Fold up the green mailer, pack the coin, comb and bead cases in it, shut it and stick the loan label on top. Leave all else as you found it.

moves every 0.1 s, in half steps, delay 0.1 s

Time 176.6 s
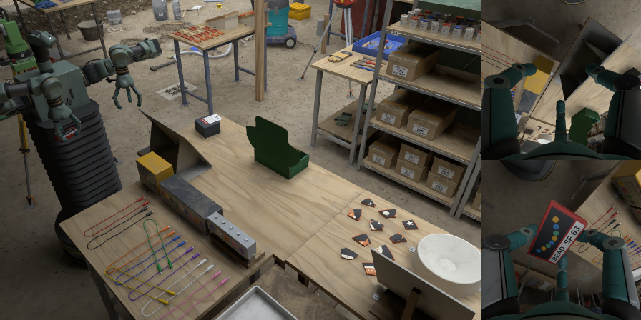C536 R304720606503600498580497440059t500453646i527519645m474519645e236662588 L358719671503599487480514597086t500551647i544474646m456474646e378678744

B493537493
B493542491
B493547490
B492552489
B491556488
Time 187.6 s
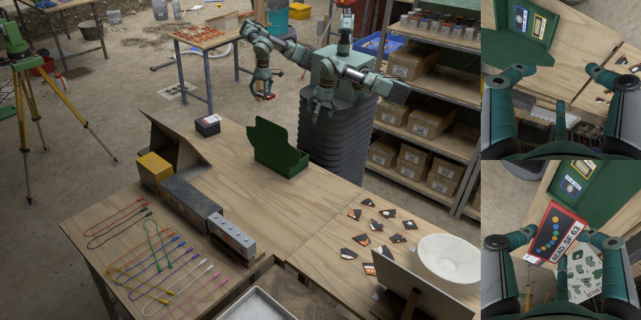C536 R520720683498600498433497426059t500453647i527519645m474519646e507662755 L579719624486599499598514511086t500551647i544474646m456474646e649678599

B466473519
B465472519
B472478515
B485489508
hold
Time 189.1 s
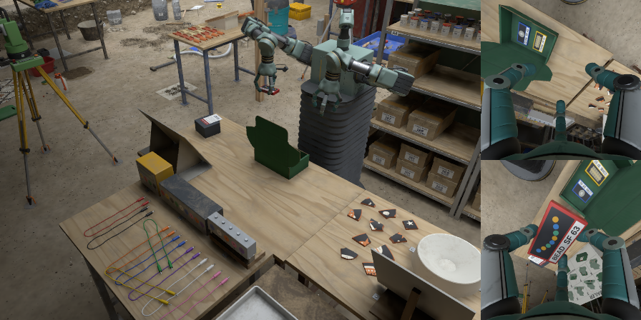C536 R525720696498600498437497423059t500453647i527519645m474519646e509662766 L588719640487599498598514516086t500551647i544474646m456474646e659678618

hold
R529512480500502500500 L502496506
R550532450500504500500
R565558427502506498500
R560574423502506498500
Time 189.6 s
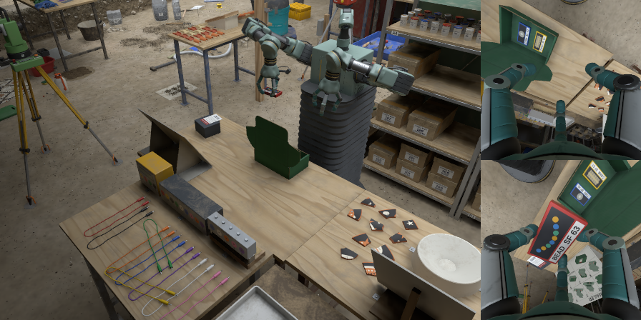C536 R531724690498600498435497424059t500453647i527519645m474519646e511663758 L588719641486599497598514516086t500551647i544474646m456474646e659678618

R551586428502506498500
R543592433500506500500
R539594435500508500500
R537596437
R537596435500506498500
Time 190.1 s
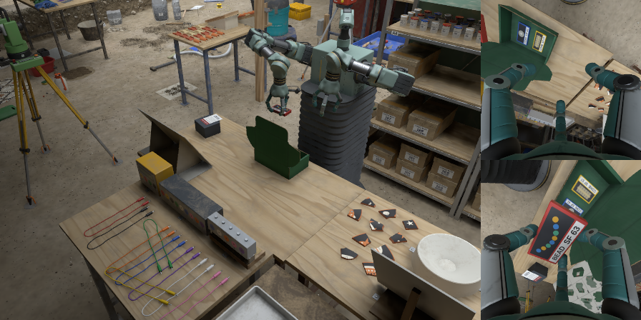C536 R541744675499600500432499427059t500453647i527519645m474519646e514672739 L588719640486599497598514516086t500551647i544474646m456474646e659678618

R535596435500506498500
R526598440500506498500
R512602451
R495608462e503596458
R484606471
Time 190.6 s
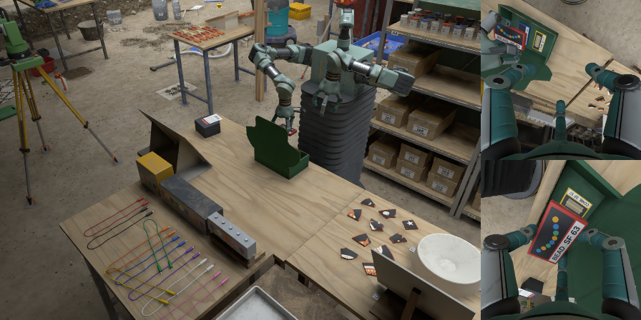C536 R545765662500600500429500429059t500453647i527519645m474519646e518687724 L588719640486599498598514516086t500551647i544474646m456474646e659678618

R483578483
hold
hold
hold
hold
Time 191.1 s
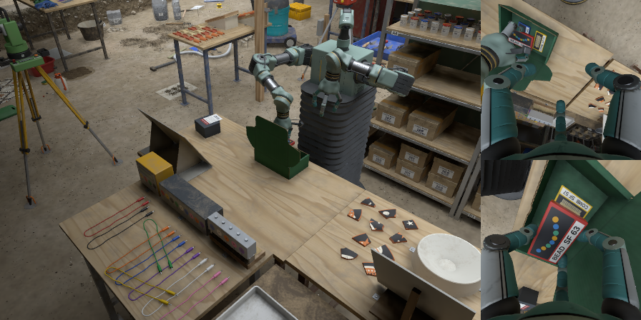C536 R543775660500600500429500429059t500453647i527519645m474519646e517696722 L588719640486599498598514516086t500551647i544474646m456474646e659678618

hold
hold
R498498502m503484496
R496498502
hold
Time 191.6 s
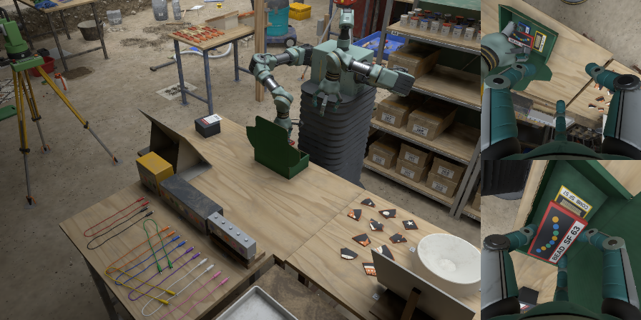C536 R543775660500600500429500429059t500453647i527519645m474519645e517696722 L588719640486599498598514516086t500551647i544474646m456474646e659678618

hold
hold
R488528495500502500500
R477558490
R477584490
R485586493
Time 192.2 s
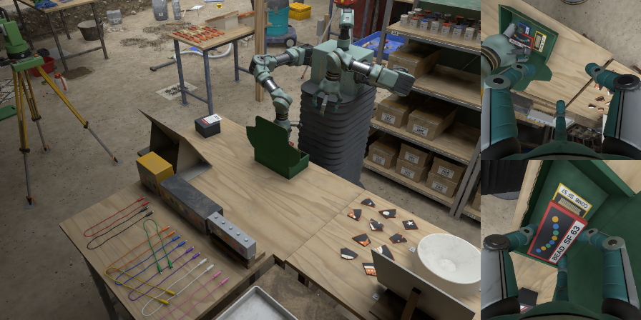C536 R541781658500600500429500430059t500453647i527518645m474519645e517702721 L588719640486599497598514516086t500551647i544474646m456474646e659678618

R496584498
R498580500
R500562502
R500542504
R500524504
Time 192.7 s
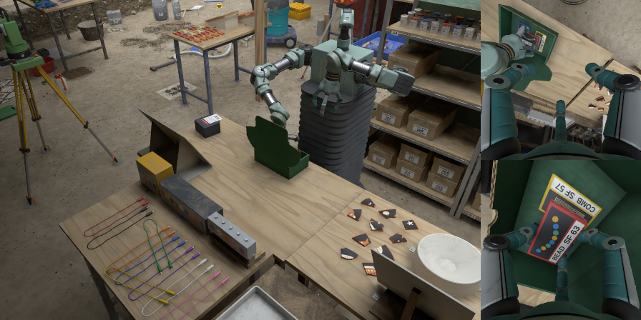C536 R539798657500600500429500430059t500453647i527518645m474519645e519714720 L588719640486599498598514516086t500551647i544474646m456474646e659678618

R500516504
R500510502
hold
hold
hold
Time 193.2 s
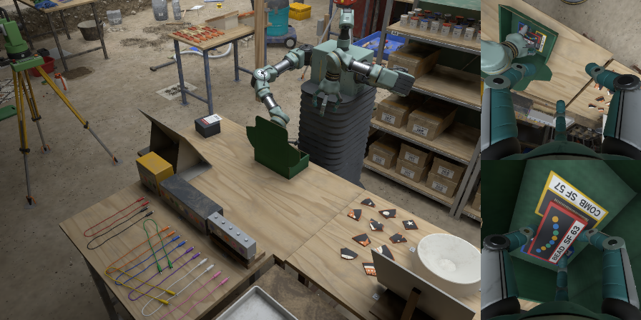C536 R539801657500600500429500430059t500453647i527518645m474519645e519715719 L588719640486599498598514516086t500551647i544474646m456474646e659678618

Rt500518497i496493498m504492498
Rt500506499i499496499m500496499
R500498504t500499500i501500500m499500500
Rt500497500i502500500m498500500
Rt500497500i504501500m497501500
Rt500497500i505502500m496502500
Rt500492500i515506501m485506501
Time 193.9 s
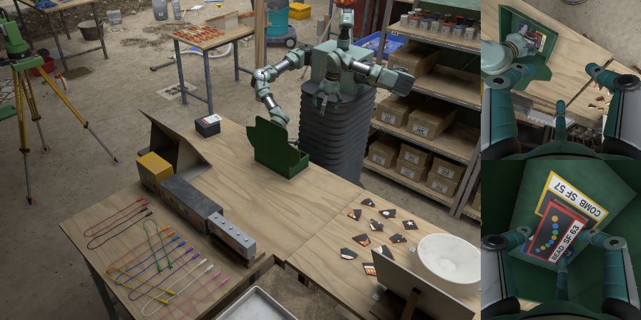C536 R539801657500600500429500430066t500449647i530520645m471521645e519716720 L588719640486599498598514516086t500551647i544474646m456474646e659678618

Rt500495500m486505501
Rt500499500m488503501
Rt500504500
Rt500505500i502500500
hold
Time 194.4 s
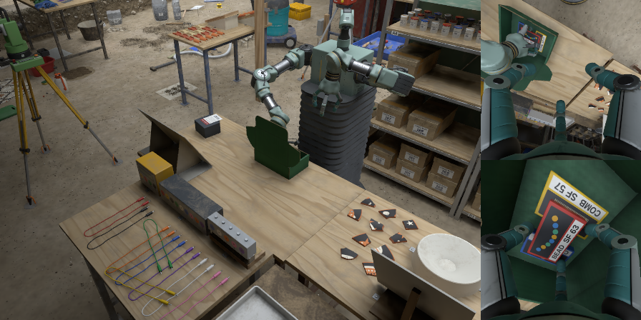C536 R539801657500600500429500430086t500447647i543526646m457525646e519716720 L588719640486599498598514516086t500551647i544474646m456474646e659678618

Rm499500500
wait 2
R500494502 L505522492500514504500
R500492502 L510546479500528506500
R500490502 L514566469503538510500
R502490502 L516570467503542510500
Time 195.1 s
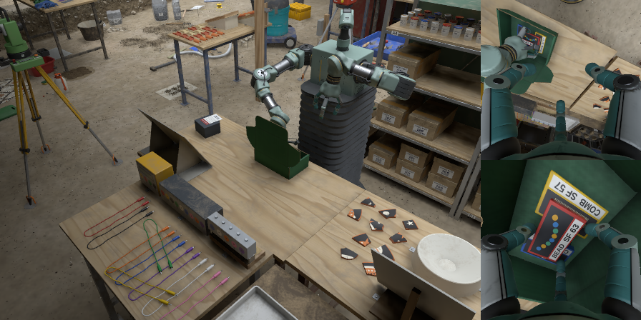C536 R539801657500600500429500430085t500449647i543525646m456525646e519715720 L589725637484599500599516504086t500551647i544474646m456474646e663685615

R502490504 L516572467503542510500
R500490504 L516572469501542510500
R498490504 L514572469501542510500
R498490504 L514570467501542512500
R500490502 L516572467501542510500
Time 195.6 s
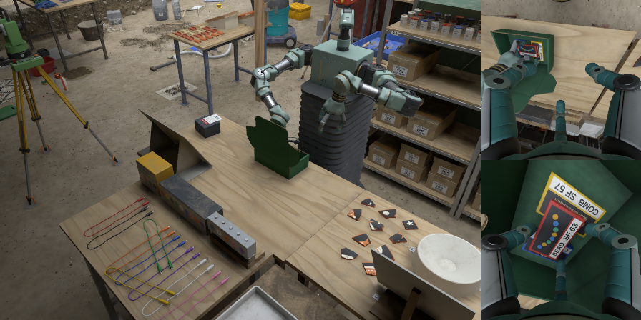C536 R539799657500600500429500430085t500449647i543525646m456525646e519714720 L592740630477597508594524475086t500551647i544474646m456474646e671703613

L515572465501542510500
R502492502 L516572467501542510500
R500484504 L514568469501540510500
R502448506 L510546479501530508500
R503408514
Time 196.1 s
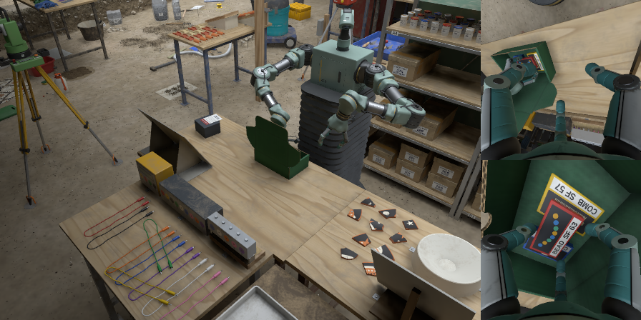C536 R539797657500600500429500430085t500449647i543525646m456525646e518712720 L595755623474595516581531450086t500551647i544474646m456474646e678716614

R505390542 L502504500
R499400572498498500500
R484434583496486500500
R468462577494472500500 L498496504
R455484568492460501500
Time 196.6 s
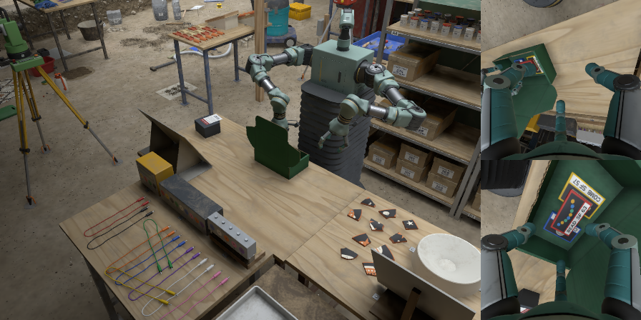C536 R538779669499600498433498425085t500449647i543525646m456525646e510698731 L595756623474595517579531448086t500551647i544474646m456474646e679717614

R449490562490454501500
R447492562488452501500
R449492562488452501500
R449492562488454501500
R449492562490454501500
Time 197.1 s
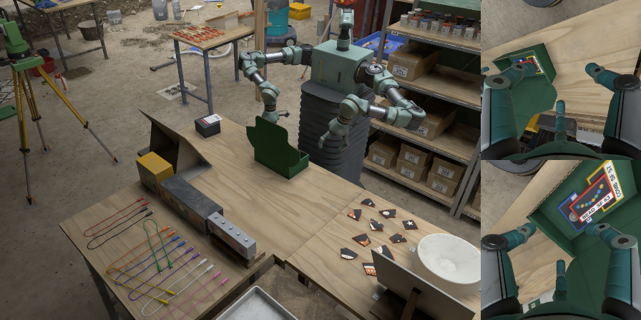C536 R527778681501599489462490408085t500449647i543525646m456525646e500702751 L595756623474595517579531448086t500551647i544474646m456474646e679717614

R449490562490454501500
R449490562490454501500
R451488562488454501500
R454482560488454501500
R460470557488452501500
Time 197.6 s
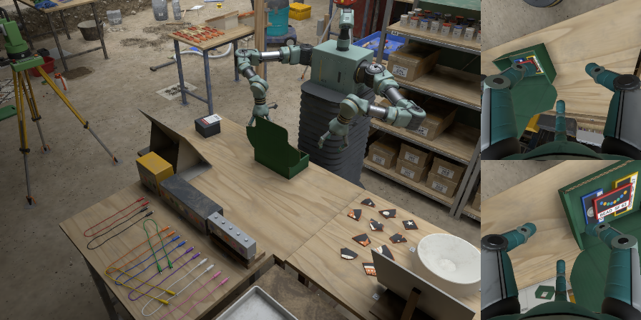C536 R516776693505598482494482402085t500449647i543525646m456525646e496706771 L595756623474595517579531448086t500551647i544474646m456474646e679717614

R470456552488452501500
R474446550488452501500
R476442550488454501500
R476440550488454503500
R476440550488454503500
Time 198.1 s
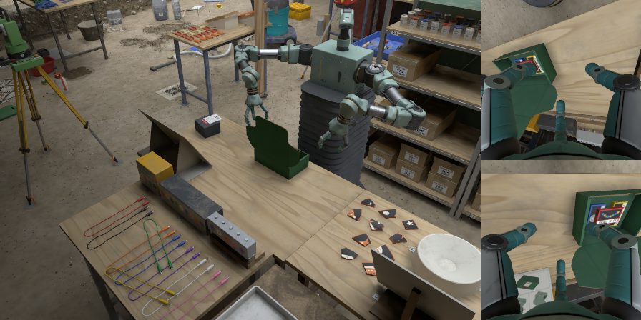C536 R510766703511596476527474407085t500449647i543525646m456525646e495705788 L595756623474595517580531448086t500551647i544474646m456474646e679717614

R478442552490452503500
R478444548490456501500
R485460535492468501500
hold
hold
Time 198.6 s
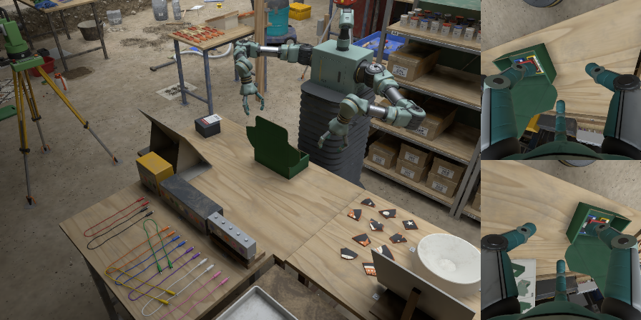C536 R506756712517595473551469420085t500449647i543525646m456525646e497704798 L595756623474595516580531448086t500551647i544474646m456474646e679717614

hold
hold
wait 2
R504498502 L504498502
hold
hold
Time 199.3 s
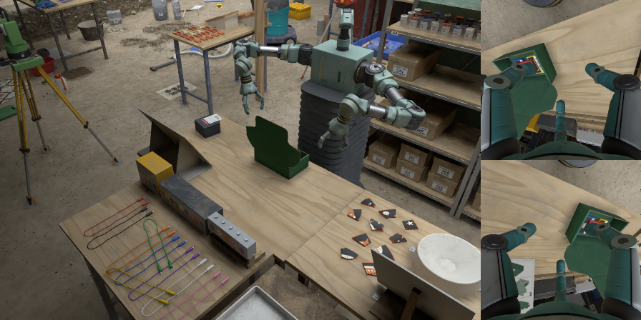C536 R506756712517595474551469420085t500449647i543525646m456525646e497704798 L595756623474595516580531448086t500551647i544474646m456474646e679717614

hold
hold
Rt500495500i505503500m495503500 L476508532507496512500t500492500i493505500m507505500e488526501
L451518562514492523500t500488500i490507500m510506500e488546503
Rt500496500 L428528588519488535500t500488500i490506500m510506500e483568507
L423530594521488539500t500488500i490506500m510506500
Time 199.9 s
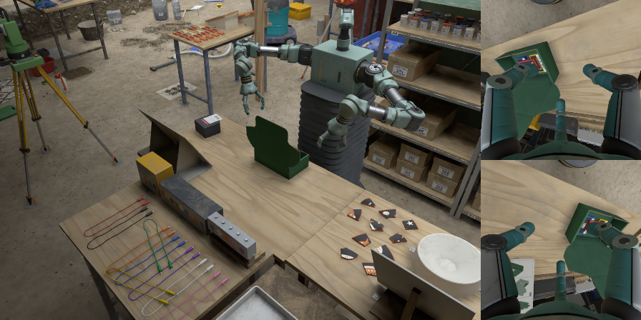C536 R507756712517595474551469420094t500445647i547527646m453527646e497704798 L590758628467592520578539451070t500543647i537479647m462478646e678723614

L421530594521488539500t500489500i490506500m510506500
L423532596521488539500t500495499i494503499m505503499
L423532596521488539500t500486496i482510494m518510494
R502496498500498498500 L425532592521488537500t500499500i499501500m501501500
R502486480495492492500 L432532575516490529500t500489497i488507496m512507496
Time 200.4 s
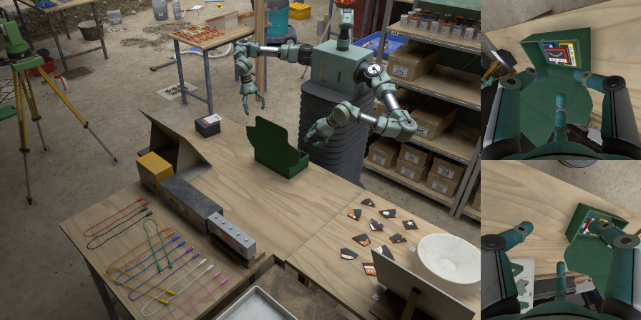C536 R506756712517595474551469420095t500444647i548528646m452528646e497704798 L573765648441576528568565466036t500527645i522487644m478487644e673740618

R505476460489486485500 L440532553510492521500t500505502i506497503m495497503
R505464437484480479500 L450532530505496512500
R504458423480476475500 L455534517t500506502
R506454415478474474500 L459534511
R506454415478474472500 L461534509
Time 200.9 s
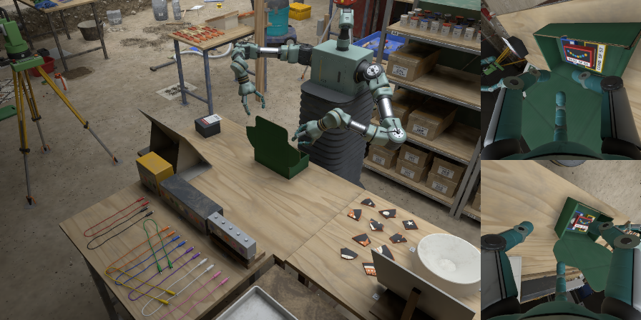C536 R507751701532589469556456430095t500444647i548528646m452528646e495705788 L560772657432567530561575473043t500530646i525486647m475485646e665751622

R508454415478474470500 L461534509
R506452415478472470500 L461534509
R508454415478472470500 L461534509
R506456417478474474500 L459536509
R507464435482480479500 L457552509
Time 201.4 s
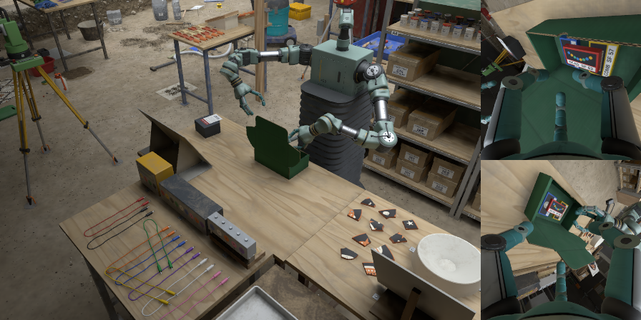C536 R509741683557574465556434450095t500444647i548528646m452528646e496707769 L551779659432567530561574473043t500530647i526485647m474485647e657756626

R509478455487488487500e511520435 L457568511e463548537
R525494460e512534449 L473566508
R545508452e514546449 L490550505
R560516441500500500500e518542440 L506532498
R567518437e519532438 L512526495
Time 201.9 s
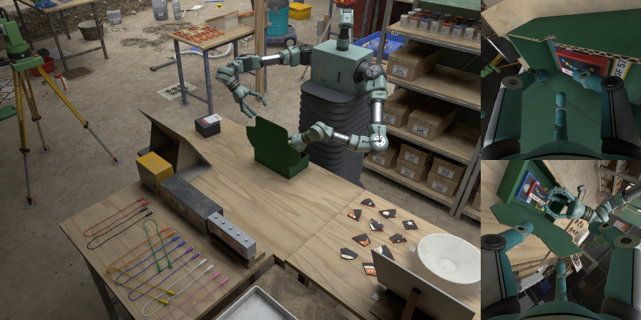C536 R513738672565567464553426459096t500444647i548528646m452528646e498714757 L545791660432567530561575473044t500530647i526485647m474485647e654763631

R567520435e520520440 L514524495
R563516437498500500500 L512520495
R545516458493500509500 L508518497t500503501
R527512482485500515500 L506512500t500507502
R512510499478500522500 Lt500511504
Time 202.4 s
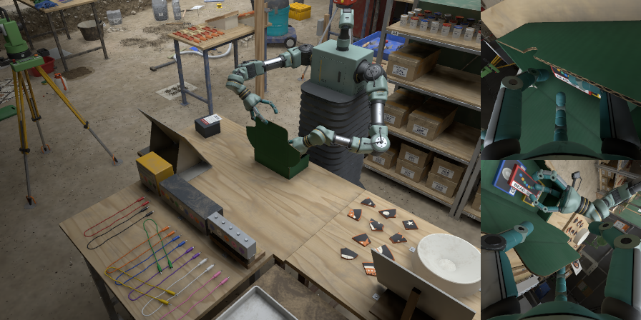C536 R526743659564568464555427460096t500444647i548528646m452528646e501717749 L546795659431566530560575473038t500521644i526485647m474485647e656765632

R507510508476500524500 Lt500514504
R505510508476500524500 Lt500516505
R506510506476500526500 Lt500517505
R509510507472500528500 Lt500519505
R513512511470500532500 Lt500520505
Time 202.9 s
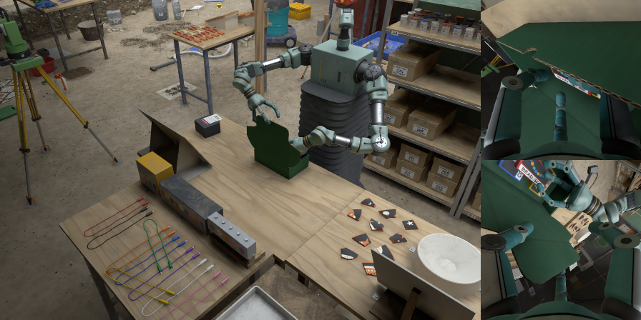C536 R526745660552571452567432472096t500444647i548528646m451528646e499722757 L546795659431566530560575473039t500522644i526485647m474485647e656765632

R513512515467500535500 Lt500521505
R515514515467500535500 Lt500522505
R513516513467500535500 Lt500523505
R513518511469500534500m504500500 Lt500524505
R511520509469500534500m505500501 Lt500525505
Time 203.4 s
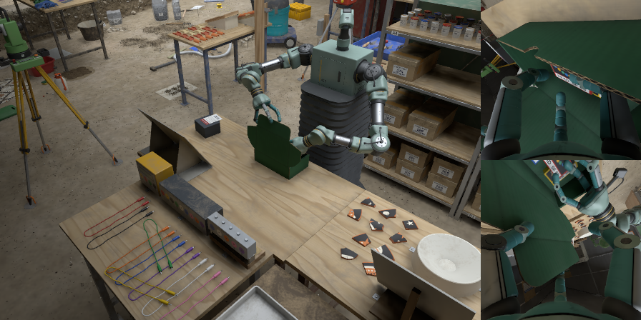C536 R528748662534568435582445486097t500446647i548528646m447528646e498730767 L546795659431566530560575473040t500524645i526485647m474485647e656765632

R511520509469498534500t500497500m507500501 Lt500526504
R511522507468498532500m509500501 Lt500527504
R510524505470498530500t500497500i498499500m507502501 Lt500527504
R508526505472498530500t500502500i492495500m511498501 Lt500527504
R510528505474498528500t500506500i486492499m517495500 Lt500527504
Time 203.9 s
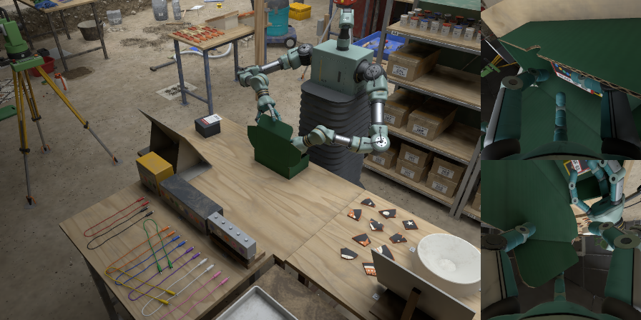C536 R530752664519558421593463496097t500448646i547528646m444528647e501740775 L546794660431566530560575473042t500527645i526485647m474485647e656765632

R513536507478496526500t500507500i486492499m519493500 Lt500527504
R515546509483498519500t500501500i495497500m514495500
R513556509491498513500t500495501i503501501m508499501 Lt500528504
R511558509t500491501i507504501m505501501
R506546504500498504500t500490501i507504501m505502501
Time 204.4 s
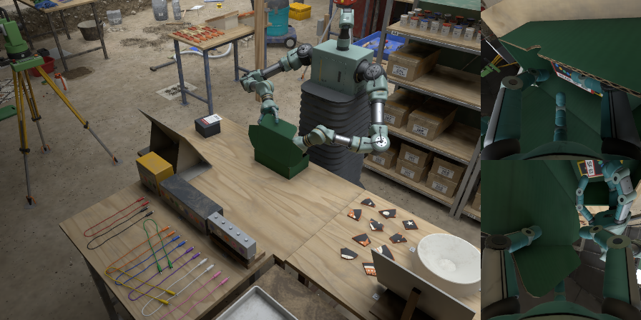C536 R532759666512548413597477501082t500457646i537521646m446527646e505750781 L546794660431566530560575473042t500527646i526485647m474485647e655765632

Rt500490501i505503500m507501501
Ri504503500m509500501
R500512496504500502500t500492500i503502500m510500501
Rt500492500i503502500
Rm510500502
